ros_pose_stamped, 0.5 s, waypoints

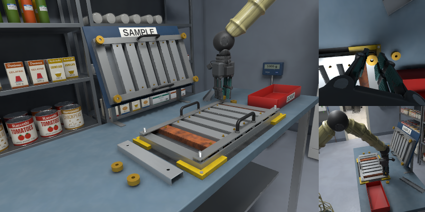R 763 -399 62, 1 -1 -100, -67 -74 0, 27. Base. Camera 577 499 295, 48 -83 -29, -87 -48 -8
pose: {position: {x: 0.7633, y: -0.3994, z: 0.0620}, orientation: {x: 0.932, y: -0.361, z: 0.006, w: 0.001}}
gripper: {position: 0.0270}
base: {forward: 0.0000, left: 0.0000, turn_left: 0.000}

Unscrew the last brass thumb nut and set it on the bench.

pose: {position: {x: 0.7637, y: -0.3992, z: 0.0616}, orientation: {x: 0.977, y: 0.215, z: 0.005, w: -0.001}}
gripper: {position: 0.0193}
